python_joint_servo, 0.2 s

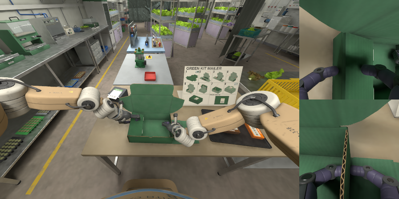R joints 79 16 -130 98 -19 -62 -121, 481 -132 8, 75 10 -65, 5 -99 -9, 0, tips 0 -7 129, 0 8 130. L joints 88 28 -112 100 -39 -15 -109, 449 101 67, 31 -39 -87, 2 -91 41, 37, tips 0 28 131, 0 -26 131. Torso joints 522. Base. Head 0 44. Camera 101 1 595, 72 0 -70, 0 -100 0
right.servo_j([1.374, 0.278, -2.273, 1.707, -0.324, -1.077, -2.118])
right.gripper.move(0.000)
right.move_thumb(0.000, -0.007, 0.129)
right.move_index(0.000, 0.008, 0.130)
left.servo_j([1.539, 0.488, -1.946, 1.744, -0.682, -0.263, -1.911])
left.gripper.move(0.037)
left.move_thumb(0.000, 0.028, 0.131)
left.move_index(0.000, -0.026, 0.131)
torso.move(0.522)
base.move(0.000, 0.000, 0.000)
head.move(0.001, 0.769)

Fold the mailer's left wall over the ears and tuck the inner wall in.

right.servo_j([1.371, 0.245, -2.341, 1.690, -0.237, -1.107, -2.133])
right.move_thumb(0.000, 0.003, 0.122)
right.move_index(0.000, -0.011, 0.118)
left.servo_j([1.542, 0.396, -1.993, 1.754, -0.722, -0.436, -1.926])
left.gripper.move(0.038)
left.move_thumb(0.000, 0.029, 0.132)
head.move(-0.002, 0.768)
